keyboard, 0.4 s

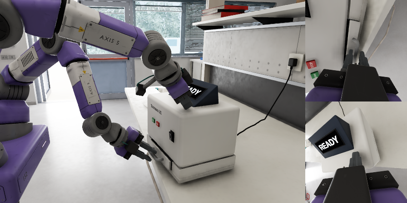R 103 186 619, 45 73 51, 31 40 -86, 0. L -10 391 681, 73 62 29, -57 78 -23, 22. Camera 441, 0 28 96, 100 0 0

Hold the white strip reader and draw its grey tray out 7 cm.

L> d8 f7 w3
